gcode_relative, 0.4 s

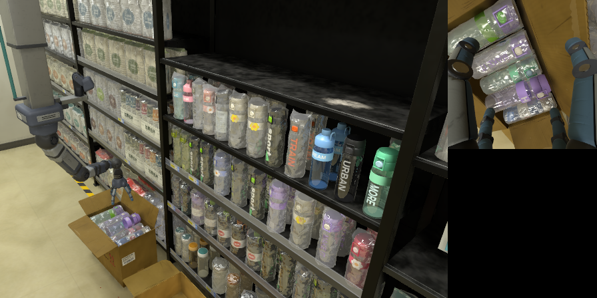R 423 103 472, 4 -1 -100, 32 -95 3, 150, tips 0 -86 147, 86 0 147, 0 86 147, -86 0 147. Base. Camera -550 -1759 1768, 66 62 -42, 70 -72 2

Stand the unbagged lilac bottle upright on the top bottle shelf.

G91 G1 X-13.7 Y-24.7 Z-2.2 A2.4 B-1.8 C-13.7 S141.6
M100 (thumb) 0.0 5.7 0.1
M100 (index) -5.8 0.0 0.2
M100 (middle) 0.0 -5.8 0.2
M100 (ring) 5.8 0.0 0.2
M100 (base) 0.3 -0.1 0.0
